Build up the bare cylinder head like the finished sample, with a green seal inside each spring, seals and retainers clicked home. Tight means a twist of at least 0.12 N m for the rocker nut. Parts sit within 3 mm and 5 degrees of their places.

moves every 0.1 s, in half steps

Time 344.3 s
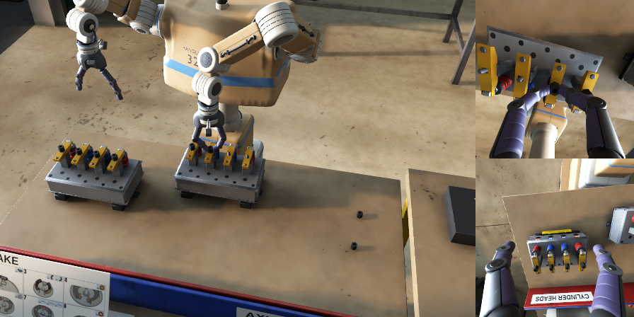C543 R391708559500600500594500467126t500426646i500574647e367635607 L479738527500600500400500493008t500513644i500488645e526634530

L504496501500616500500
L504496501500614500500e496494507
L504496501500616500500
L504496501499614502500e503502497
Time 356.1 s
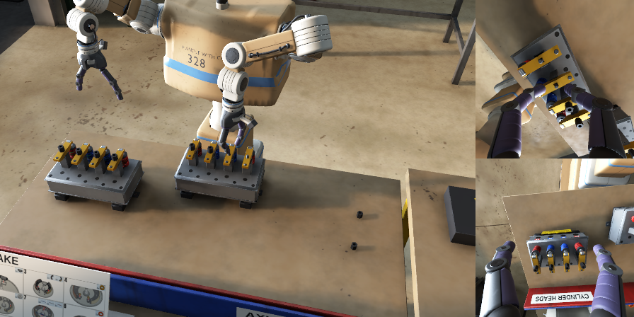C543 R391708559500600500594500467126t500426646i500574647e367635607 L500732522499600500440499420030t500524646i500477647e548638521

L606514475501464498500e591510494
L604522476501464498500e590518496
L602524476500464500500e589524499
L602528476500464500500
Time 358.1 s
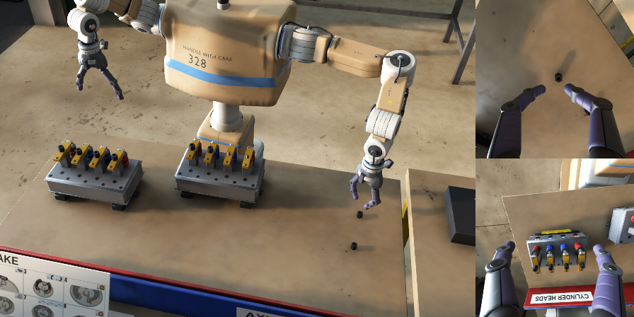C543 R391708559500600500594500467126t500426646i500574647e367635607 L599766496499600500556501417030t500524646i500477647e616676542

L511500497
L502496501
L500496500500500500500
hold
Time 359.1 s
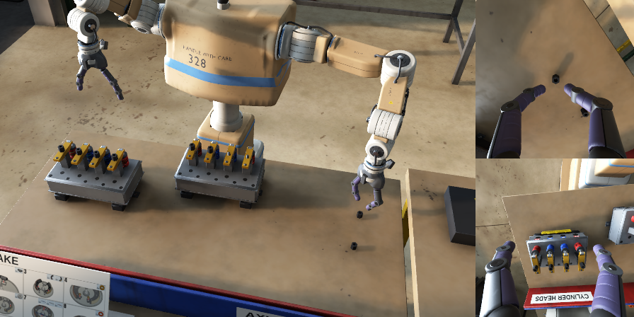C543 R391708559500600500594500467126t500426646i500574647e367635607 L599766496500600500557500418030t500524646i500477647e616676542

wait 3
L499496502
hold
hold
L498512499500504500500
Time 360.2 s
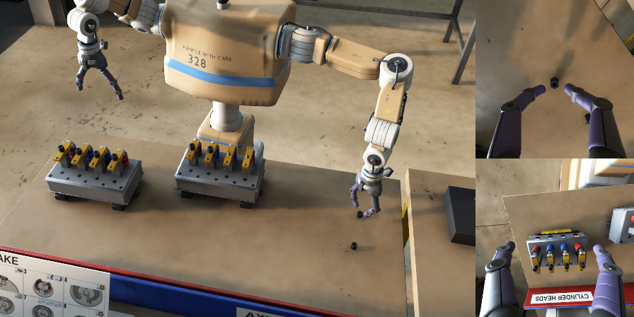C543 R391708559500600500594500467126t500426646i500574647e367635607 L599773495500600500554500416030t500524646i500477647e614678540

L499524504500500500500
L499512502
L498504501
hold
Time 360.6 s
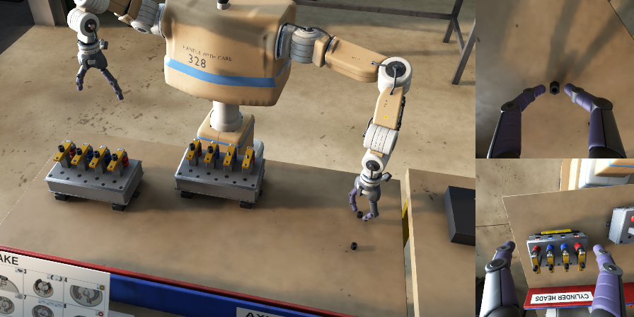C543 R391708559500600500594500467126t500426646i500574647e367635607 L599778495500600500554500416030t500524646i500477647e613679539

hold
hold
Lt500494500i500505500
hold
Lt500494500i500505500
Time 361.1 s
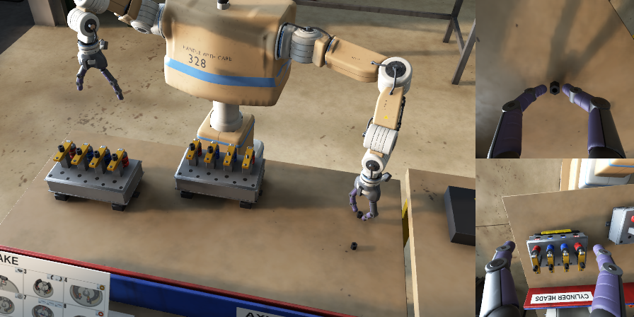C543 R391708559500600500594500467126t500426646i500574647e367635607 L599778495500600500554500416022t500519646i500480647e613679539

Lt500494500i500506500
Lt500494500i500506500
Lt500494500i500506500
Lt500497498i500505498
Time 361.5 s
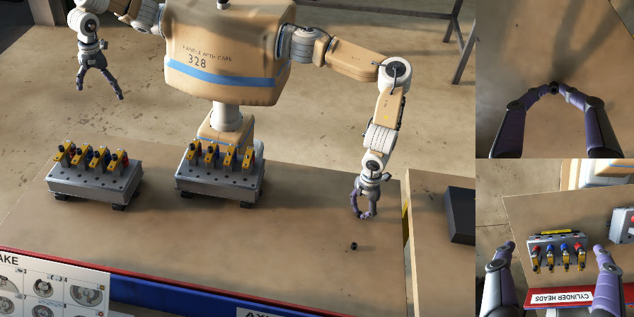C543 R391708559500600500594500467126t500426646i500574647e367635607 L599778495500600500554500416012t500514647i500484648e613679539

Lt500492496i500513494
L499498502t500487493i500521489
Lt500485493i500522489
L495490503t500485493
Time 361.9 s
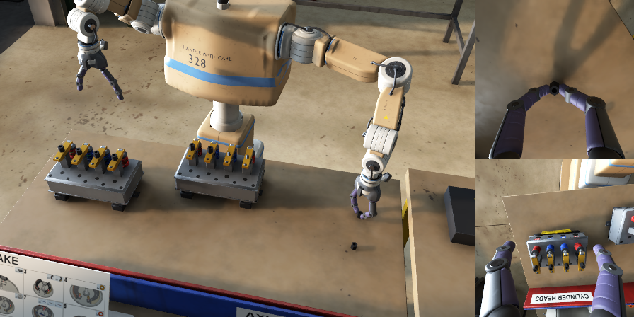C543 R391708559500600500594500467126t500426646i500574647e367635607 L599778495500600500554500416010t500513646i500486646e613679539

L490478506i500521490
L475468510500494500500
L457460513500484500500
L441456517500476500500
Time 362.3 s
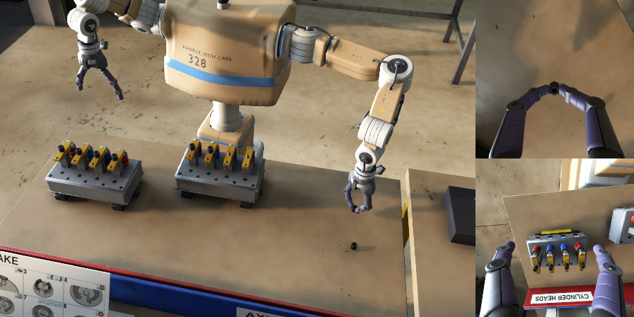C543 R391708559500600500594500467126t500426646i500574647e367635607 L593771497500600500560500420010t500513646i500486646e614678540

L430454520500468500500
L423452523500464500500
L423452523502464501500
L421452522502462501500
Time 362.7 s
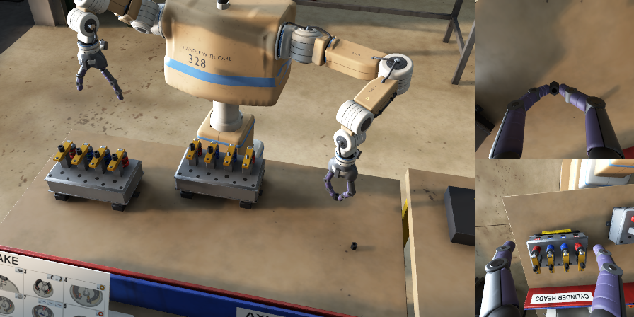C543 R391708559500600500594500467126t500426646i500574647e367635607 L577762501500600499578499438010t500513646i500486646e612676537

L419454522502462501500e472468465
L421454524501462502500e464458465
L423454523501462502500e461454467
L419454524502462501500e452446462
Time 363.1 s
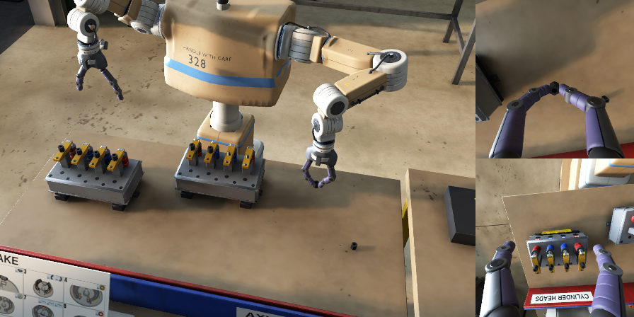C543 R391708559500600500594500467126t500426646i500574647e367635607 L562754505500600499591500458010t500513646i500486646e605668531

L421456522502462501500e446450462
L421454522500462500500e443452466
L421456524499462502500e438450471
L421456524501462502500e434448476
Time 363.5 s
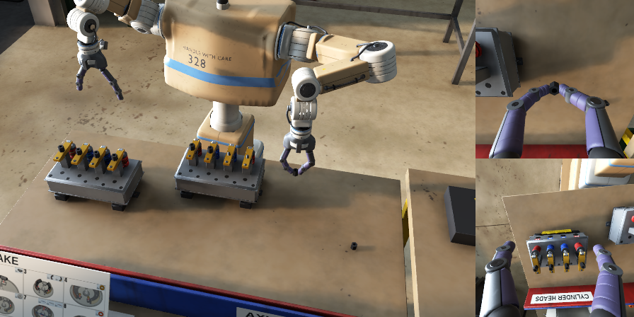C543 R391708559500600500594500467126t500426646i500574647e367635607 L544744510500600499599500487010t500513646i500486646e593657524

L421458522501462502500e429454479
L421460522502462501500
L419460524502462501500
L419462524499462502500
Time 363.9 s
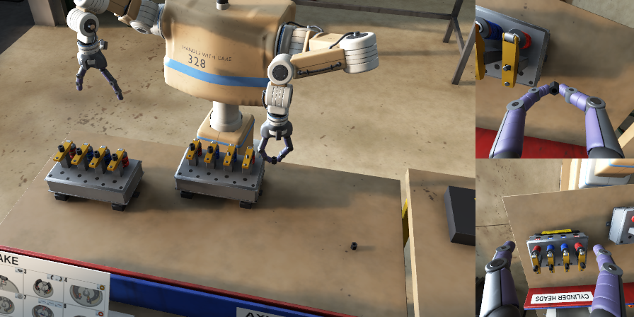C543 R391708559500600500594500467126t500426646i500574647e367635607 L529737514501600500599499511010t500513646i500486646e579648520

L419464524499460502500
L419470524501462502500
L417476525501464502500
L415484524500462500500e414484497
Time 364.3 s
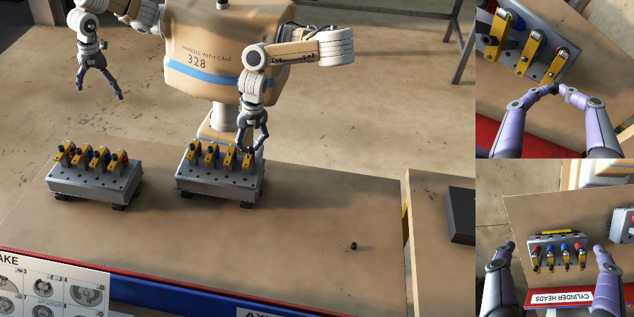C543 R391708559500600500594500467126t500426646i500574647e367635607 L509730519500600500591500541010t500513646i500486646e562643518

L417492525500462500500e413490501
L430502520499468502500e427502501
L446510516499474502500
L468512510499484502500
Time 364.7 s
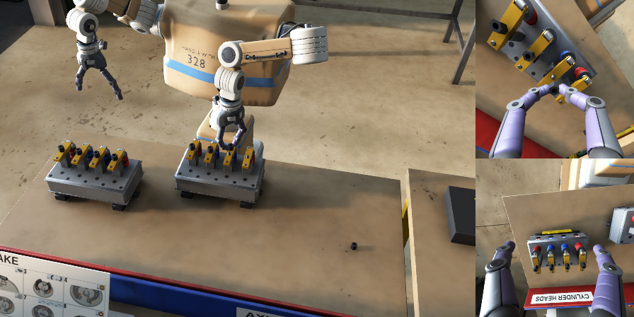C543 R391708559500600500594500467126t500426646i500574647e367635607 L495732523501600500580500560010t500513646i500486646e546643518

L486506506499492502500
L497500503
hold
hold
hold
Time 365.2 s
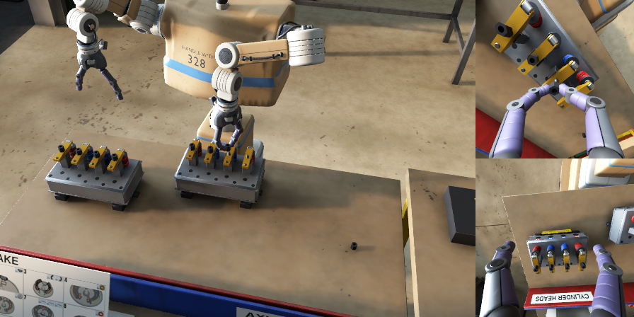C543 R391708559500600500594500467126t500426646i500574647e367635607 L493732523500600499579500562010t500513646i500486646e544644518

L504498501
L506500500
hold
L506500502
hold
